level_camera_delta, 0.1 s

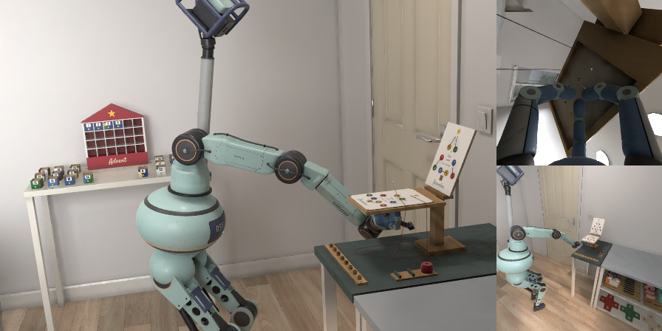R 415 575 1707, 15 -55 -82, -13 -83 54, 10, tips 0 -14 133, 11 7 133, -11 6 132. Base. Camera 1517, -2 24 97, 100 7 0

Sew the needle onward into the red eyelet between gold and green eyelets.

R502495492497499500501t500501500i500500500m500500501 B500500500
